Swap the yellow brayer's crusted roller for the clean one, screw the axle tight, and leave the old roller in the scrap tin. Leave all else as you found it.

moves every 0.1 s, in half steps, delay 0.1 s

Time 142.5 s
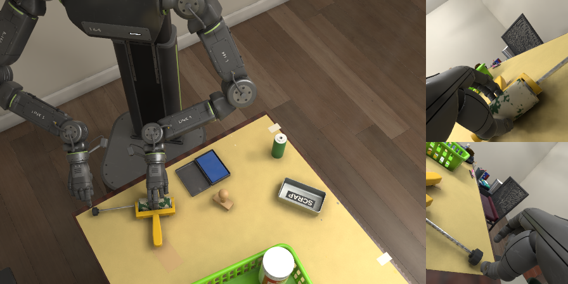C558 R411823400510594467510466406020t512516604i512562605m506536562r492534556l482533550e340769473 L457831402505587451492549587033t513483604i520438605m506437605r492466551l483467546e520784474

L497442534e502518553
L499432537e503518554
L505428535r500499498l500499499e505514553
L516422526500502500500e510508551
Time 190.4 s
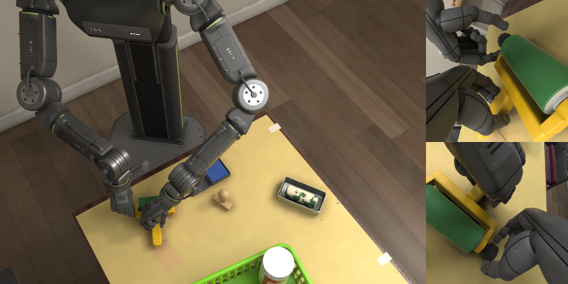C558 R439830399496595531513531406019t513517604i512561605m506537562r492535554l481533547e379766453 L459833384505592462599500515017t512475604i519446605m504445605r492464547l481465543e526763451

R495474535435504493500l500500501
R494478543427504493500l500500501
R497480547424504492500r500500501l500500501e445540550
R498482545427502493500r500500501
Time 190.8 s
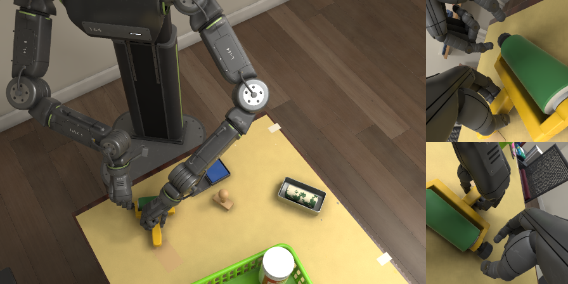C558 R438826401498600502511502401019t513517604i512561605m506537562r492534555l482533549e369770458 L459833384505592462599500515017t512475604i519446605m504445605r492464547l481465543e526763451

R499486537440502492500
R500490528457500494500l500500501
R500494518473500496500
hold
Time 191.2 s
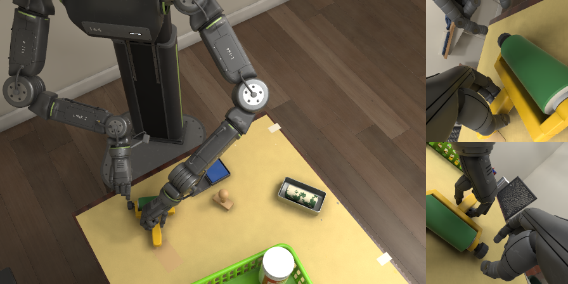C558 R438823406501595468509469406019t513517604i512561605m506537562r492534556l482533549e364776465 L459833384505592462599500515017t512475604i519446605m504445605r492464547l481465543e526763451

hold
hold
hold
hold
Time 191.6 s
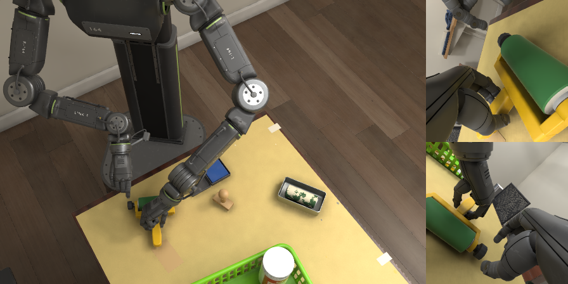C558 R438823407502593463509463408019t513517604i512561605m506537562r492534556l482533550e363777466 L459833384505592462599500515017t512475604i519446605m504445605r492464547l481465543e526763451

Rt504502501i500504501m499500502
Rt523512499i501517500m499502515r500499503l501500501
Rt540530489i503539492m497523538r499507529l500500514
Rt541546474i505547482m497567537r495543545l493519534
Rt520554463i507541478m499584514r494580527l484553531
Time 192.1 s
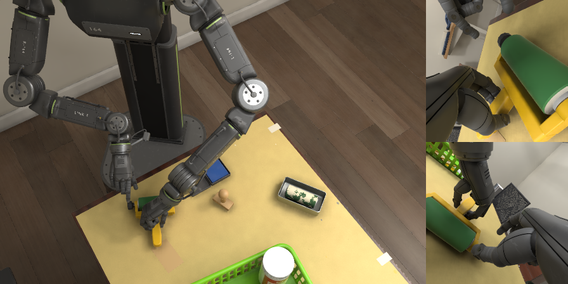C558 R438823407502593463509463408020t543533601i514587603m504544589r491533572l482532558e363777466 L459833384505592462599500515017t512475604i519446605m504445605r492464547l481465543e526763451

Rt497545466i507522485m501572486r495581499l484568508
Rt489528479i505510492m502536480r497551481l488553489
Rt493511491i503504496r500516490l497524486
Rt495504497r500506495l500507493
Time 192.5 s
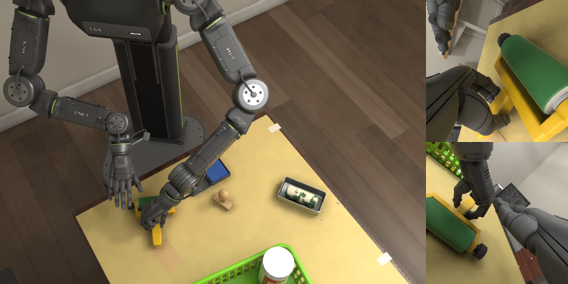C558 R438823407502593463509463408026t551585563i521619584m504627588r485618585l466599576e363777466 L459833384505592462599500515017t512475604i519446605m504445605r492464547l481465543e526763451

Rt501497502i501502498m500501499l501502498
Rt502499499i501502498l501502498
Rt511495500r500502498
Rt515493497i500502498r500502498
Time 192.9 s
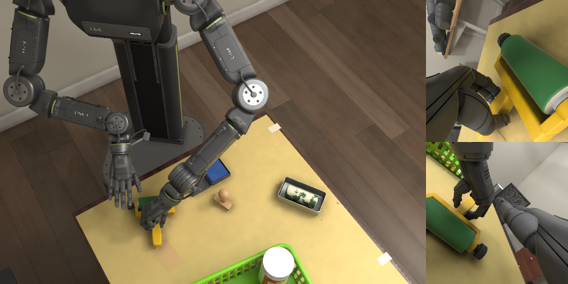C558 R438823407502593463509463408028t551584563i523621581m504629586r485622582l467603572e363777466 L459833384505592462599500515017t512475604i519446605m504445605r492464547l481465543e526763451

Rt515493497
Rt514492497i500502498r500502498
Rt513491497i500500499
Rt512490497
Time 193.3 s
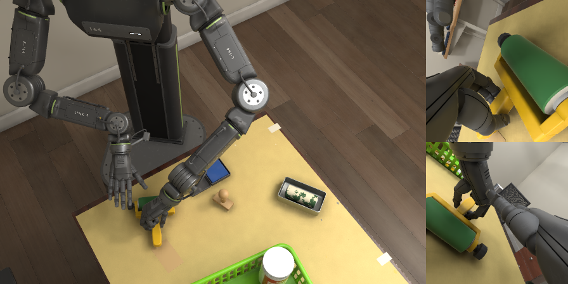C558 R438823407502593463509463408037t569576560i523623579m504629586r485624580l467603571e363777466 L459833384505592462599500515017t512475604i519446605m504445605r492464547l481465543e526763451

Rt511490496i500501498r499501498
Rt511489496i500502498
Rt511488495 Lt504472488m500515494
Rt510488495
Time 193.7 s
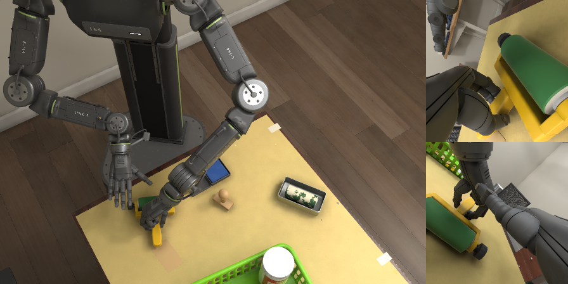C558 R438823407502593463509463408049t582564556i523622580m504629586r485623581l467603571e363777466 L459833384505592462599500515017t512475604i519446605m504445605r492464547l481465543e526763451

Rt509487495r500502497
Rt508487495
Rt508486495
R498508504t507486494r500502497
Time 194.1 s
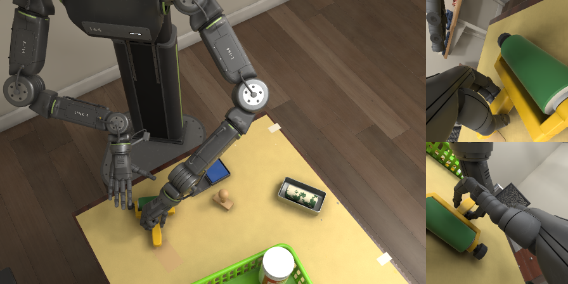C558 R438823407502593463509463408064t593549550i523623579m504629586r485622581l467603571e363777466 L459833384505592462599500515017t512475604i519446605m504445605r492464547l481465543e526763451

R496522511t506486493
R492544525t505486493
R486570537500502500500t504485493r500502497e501524530
R486582543t503485493e502526534
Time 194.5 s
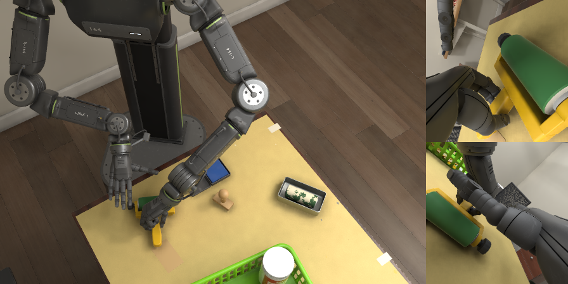C558 R437827409502593463509463408080t600532542i523623579m504629586r485622582l467603571e363778467 L459833384505592462599500515017t512475604i519446605m504445605r492464547l481465543e526763451

R487578541t503485493e504524530
R489568534t502486491r500502497
R490560529t501486491
R493552513t499486493
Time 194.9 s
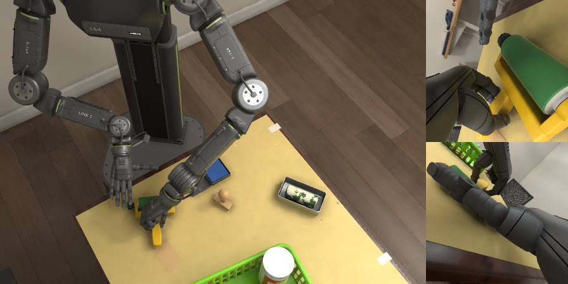C558 R436839415501593463509463408080t604515533i523623579m504629586r485622582l467603571e363782472 L459833384505592462599500515017t512475604i519446605m504445605r492464547l481465543e526763451

R497542490t499489496r500502497
R503530466t499492497
R504524448
R506520438i501496506r500502497e535490474
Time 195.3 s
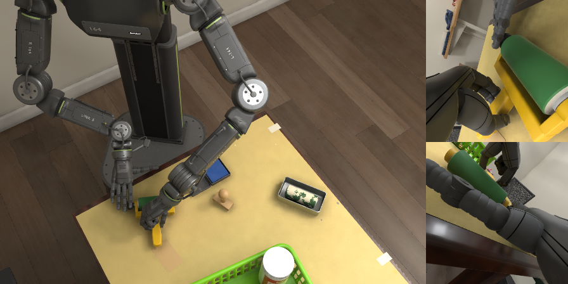C558 R435844414502593462508462408080t603504528i522626573m504629586r485621583l467603571e366784474 L459833384505592462599500515017t512475604i519446605m504445605r492464547l481465543e526763451

R507520432i503496506e540488470
R505508439i504496506e533486471
R503486453i504496506r500502498e515484475
R499470498i504496506e485490491
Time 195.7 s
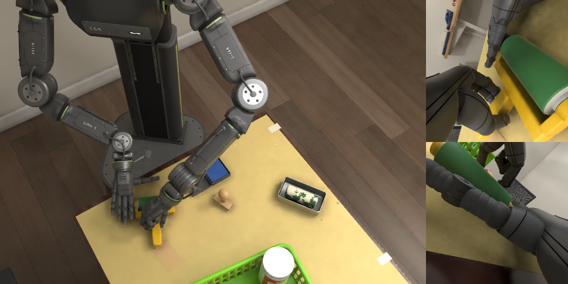C558 R437846405502592461508461408080t603503528i523627572m504629586r486621583l467603571e370782470 L459833384505592462599500515017t511475604i519446605m504445605r492464547l481465543e526763451

R490458560i501496506e455500514
R486468594i498498502r499502498e446508531
R485498592i496500501r499502498e462516536
R492522553i497502498e489514524
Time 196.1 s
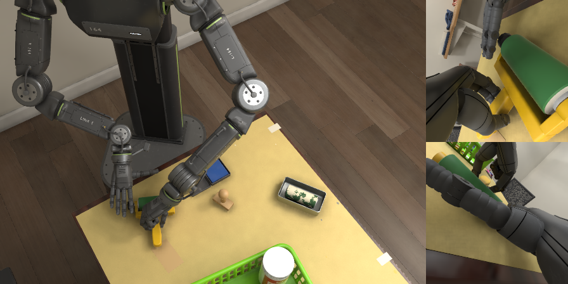C558 R436841411502593463509463408080t603503528i525621581m504629586r485623580l467603571e366782471 L459833384505592462599500515017t512475604i519446605m504445605r492464547l481465543e526762451

R499532508i498502497e509508508
R504528473i499501498r500500501e522502492
R506522454i500501499e530496483
R508522440i502500500e536492478
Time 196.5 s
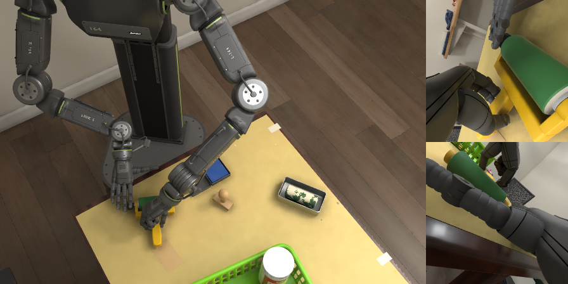C558 R436844413502592462508462408080t603503528i522626573m504629586r485624579l467603571e366783473 L459833384505592462599500515017t512475604i519446605m504445605r492464547l481465543e526763451

R507522432i503498504r500502498e541490474
R505508439i504496506r500502497e534488475
R505486455i504496506e514484476
R499468498i504496506r500499501
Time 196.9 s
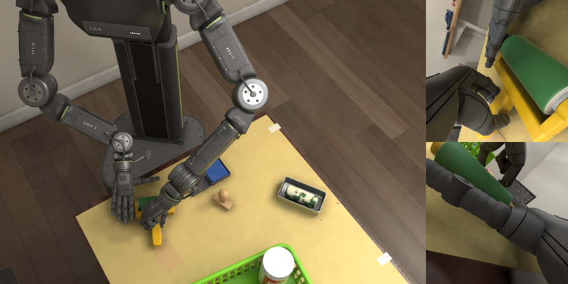C558 R437846404502592462508462408080t603503527i524627573m504629586r485624579l467603571e371782470 L459833384505592462599500515017t511475604i519446605m504445605r492464547l481465543e526763451

R491456559i501496506r500497503
R486468594i498496506
R485500592i496498503e462516536
R490524554i497500500e488512523
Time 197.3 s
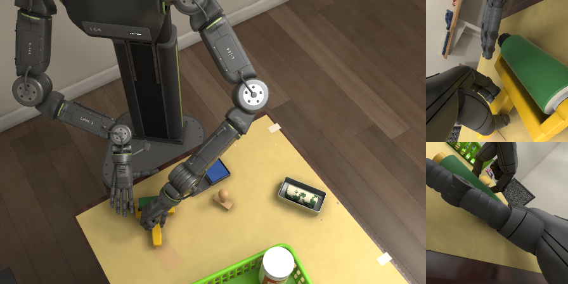C558 R436841411502593463509463408080t603503527i525622580m504629586r485621582l467603571e366782471 L459833384505592462599500515017t512475604i519446605m504445605r492464547l481465543e526763451

R499530508i498502497
R504528473r500500501
R506524454i500502497
R506522438i501501498r501500500
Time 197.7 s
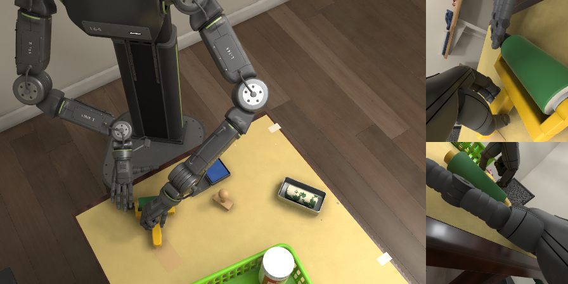C558 R436844413502592462508462408080t603503527i522626574m504629586r485622582l467603571e366783473 L459833384505592462599500515017t512475604i519446605m504445605r492464547l481465543e526762451

R507522432i502499502
R506508441i503496506r500500499
R505486455i504496506e514484473
R499468498i504496506e486488486
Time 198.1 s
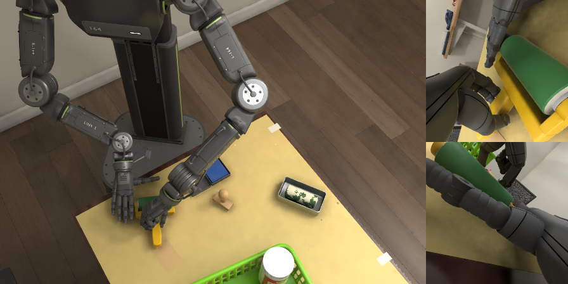C558 R437846404502592462508462408080t603503527i523627572m504629586r485621582l467603571e371782471 L459833384505592462599500515017t512475604i519446605m504445605r492464547l481465543e526763451

R491456559i502496506r500500501e454496509
R486468594i498496506e446508529
R486500591i497497504r500500501e462516536
R492524553i497500500e489516524
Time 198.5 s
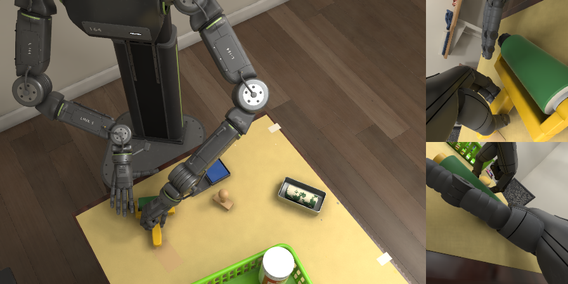C558 R436841411501593463509463408080t603503527i525622580m504629586r485622582l467603571e366781471 L459833384505592462599500515017t512475604i519446605m504445605r492464547l481465543e526762451

R498532510r500501498e510508510
R503528475i498499501r500502498e523500494
R506522454i498496505e531496485
R508520440i499496506e536492478
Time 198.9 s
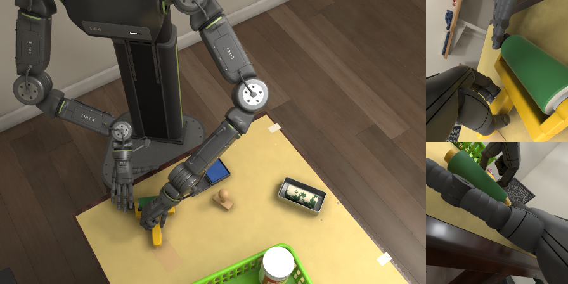C558 R436844414502593462509462408080t603503527i523626574m504629586r485622583l467603571e366783473 L459833384505592462599500515017t512475604i519446605m504445605r492464547l481465543e526762451

R508520434i501496506r500501498e541492474
R506508441i503496506r500500499
R505486455i504496506r500499500
R499470498i504496506r500499502
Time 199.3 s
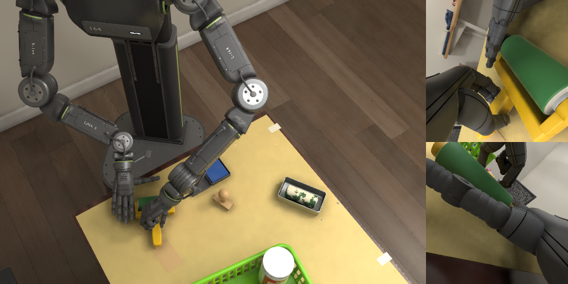C558 R437845404502592462508462408080t603503527i523626575m504629586r485623580l467603571e371782470 L459833384505592462599500515017t511475604i519446605m504445605r492464547l481465543e526763451

R491458559i503496506r500499502e455500514
R486468594i500498503e446508529
R486500591i498500500r500499500e463514533
R492524553i497501499
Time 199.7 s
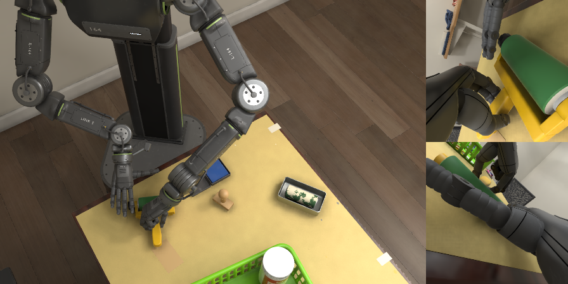C558 R436841411502593463509463408080t603503527i526621581m504629586r485622582l467603571e367782471 L459833384505592462599500515017t512475604i519446605m504445605r492464547l481465543e526763451

R498532510i498502498r500500499
R503528475i498502497r500500501
R505524452i498502498r500499502
R508522440i499500500r500500501
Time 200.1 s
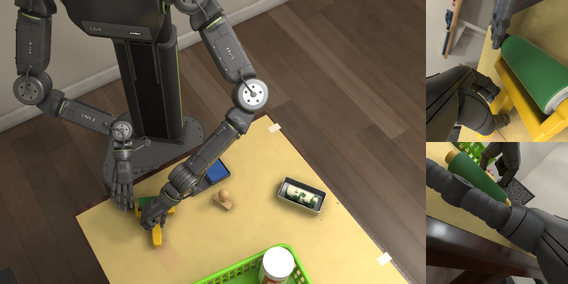C558 R436844413502592462509462408080t603503527i523627573m504629586r485622581l467603571e366783473 L459833384505592462599500515017t512475604i519446605m504445605r492464547l481465543e526763451

R507520432i500497505
R508504440i502496506
R505484455i504496506r500502498e514482473
R500468490i504496506e489484483
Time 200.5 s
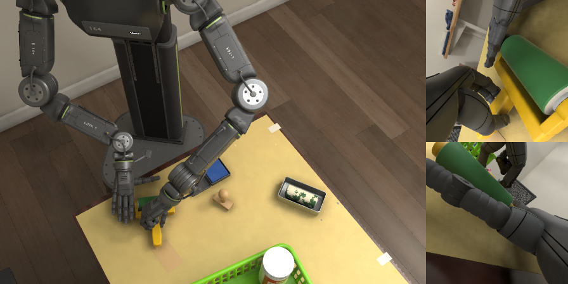C558 R437845404502592462508462408080t603503527i522627572m504629586r485622582l467603571e371782471 L459833384505592462599500515017t512475604i519446605m504445605r492464547l481465543e526763451

R493456542i504496506e460492502
R487448588i501499501r500502498e440502521
R482448618i499501499
R485458608i497501499r500502498
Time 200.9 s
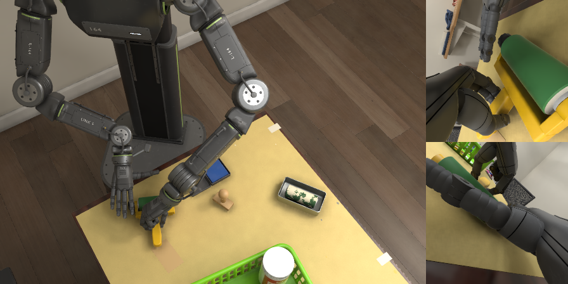C558 R436839410502593463509463408080t603503527i526622580m504629586r485623580l467603571e367781470 L459833384505592462599500515017t512475604i519446605m504445605r492464547l481465543e526762451

R488472574i497499501r500500499e467514535
Ri498500501
Rr500501498
Ri500499501r500502497
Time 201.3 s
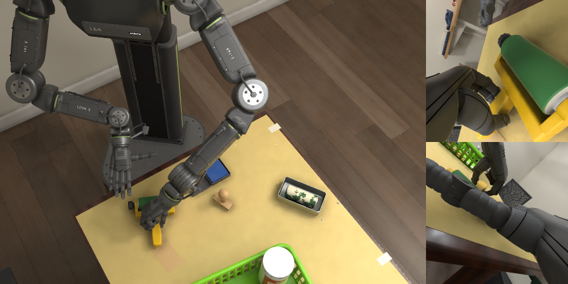C558 R435835421502593463508463407080t603503527i523622579m504629586r485622582l467603571e360783475 L459833384505592462599500515017t512475604i519446605m504445605r492464547l481465543e526763451

Ri500501498r500502497
Ri500502498
R501504494i500502498
R502512483i500502498
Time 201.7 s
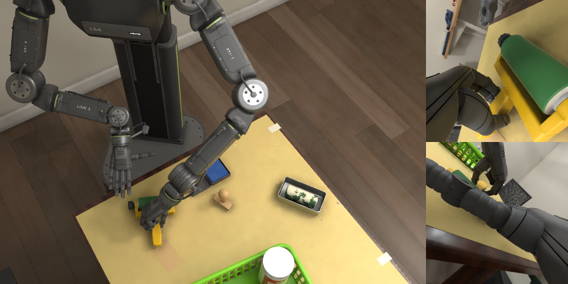C558 R435835421501593463509463407080t603502527i522622580m504629586r485622582l467603571e360783476 L459833384505592462599500515017t512475604i519446605m504445605r492464547l481465543e526763451

R504518471r499502497
R507524464i500501499
R504530471i501500500
R501542489r500502497
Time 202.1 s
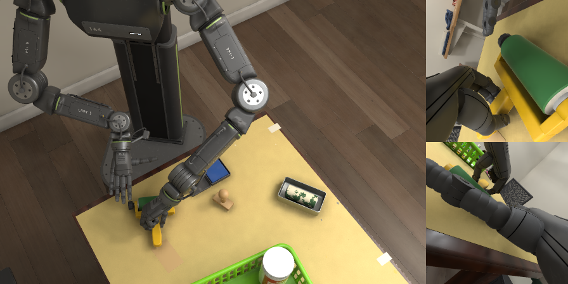C558 R435838417501593463509463407080t603502527i522623579m504629586r485622582l467603571e362783475 L459833384505592462599500515017t512475604i519446605m504445605r492464547l481465543e526763451

R498544494i501500500
R499540483i500500499
R504530463i499501499r500502497e526496484
R507524448i499500500
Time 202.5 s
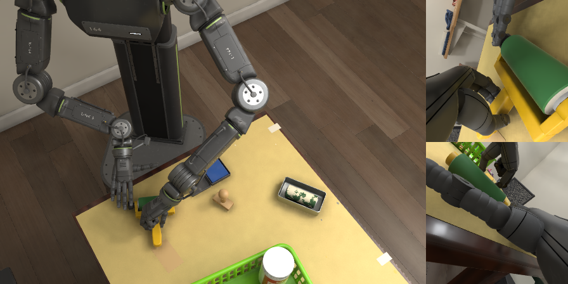C558 R436843415502593462508462408080t603502527i523625575m504629586r485621583l467603571e365784475 L459833384505592462599500515017t512475604i519446605m504445605r492464547l481465543e526763451

R506522438i500499501
R508520434i501496506r500502498
R506508441i503496506
R503488456i504496506
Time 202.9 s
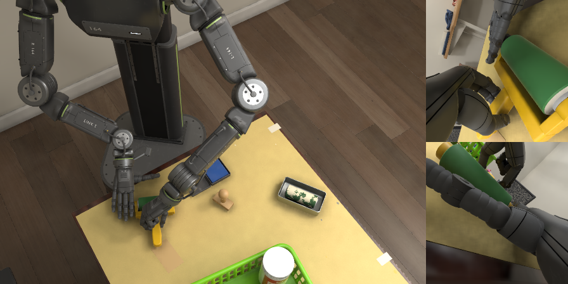C558 R437845406502592461508461408080t603502527i522627572m504629586r485622582l467603571e370783472 L459833384505592462599500515017t512475604i519446605m504445605r492464547l481465543e526763451

R497470500i504496506r500502498
R490458560i503496505r500502498e453498512
R486470597i500499501e443506528
R486500594i498500500
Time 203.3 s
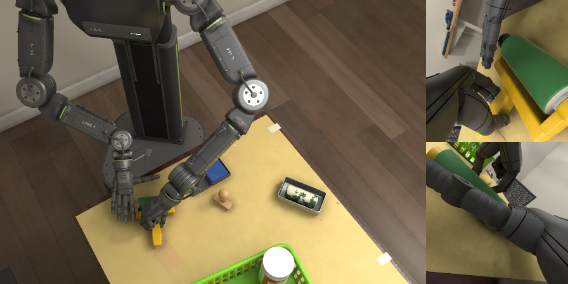C558 R437842407502593463508463408080t603502527i526622580m504629586r485624580l467603571e369782470 L459833384505592462599500515017t512475604i519446605m504445605r492464547l481465543e526763451

R490524554i497499501r500499500
R499532508r500499501
R504526473500500500500i498498503r500498502
R506522451i497496505
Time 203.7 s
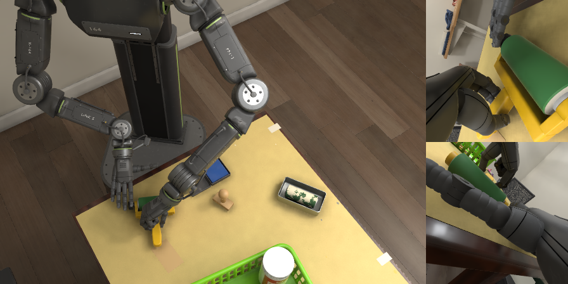C558 R436844415502593462508462408080t603502527i524625575m504629586r485623580l467603571e365784474 L459833384505592462599500515017t512475604i519446605m504445605r492464547l481465543e526763451

R508520440i497496506
R507522432i499496506
R506510441i501496506e531486472
R502488455i504496506e514482473
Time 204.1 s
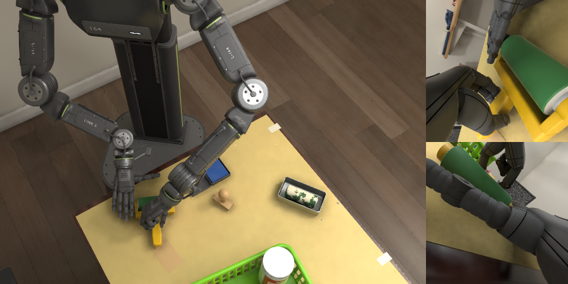C558 R437845406502592461509461408080t603502527i521626574m504629586r485622581l467603571e370783472 L459833384505592462599500515017t512475604i519446605m504445605r492464547l481465543e526763451

R497470500i504496506e484486487 Lt505472488m500515493
R490460560i504496505e452498514
R485470595i501499501e444510530
R485500592i499500500
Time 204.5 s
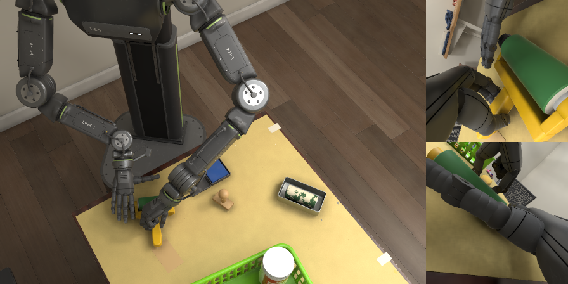C558 R437842407502593462509462408080t603502527i525621580m504629586r485622581l467603571e369781470 L459833384505592462599500515017t512476604i519446605m505445605r492464547l481465543e526762451

R490524554i497500500
R499530508
R504526476i498499501
R507522458i498496505
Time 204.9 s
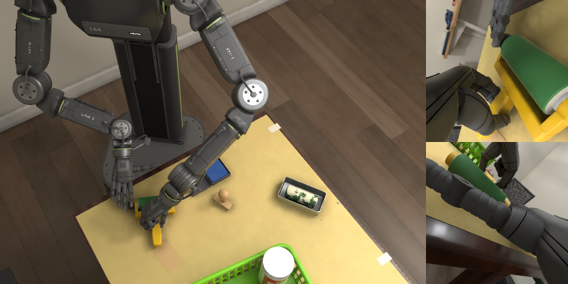C558 R436844415502593462509462408080t603502527i523625575m504629586r485622581l467603571e365784474 L459833384505592462599500515017t512475604i519446605m505445605r492464547l481465543e526763451

R507518448i499496506
R507518442i500496506
R505504449i502496506
R502484462i503496506e510482474
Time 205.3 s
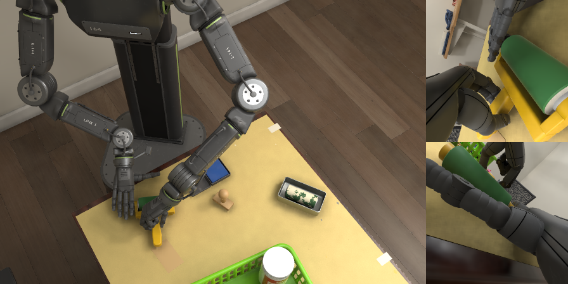C558 R437845408502592461509461408080t603502527i522627572m504629586r485622581l467603571e369783472 L459833384505592462599500515017t512476604i519446605m505445605r492464547l481465543e526763451

R498458494i504496506
R493430536i504496505
R489408579i501499501
R485398608i498500500
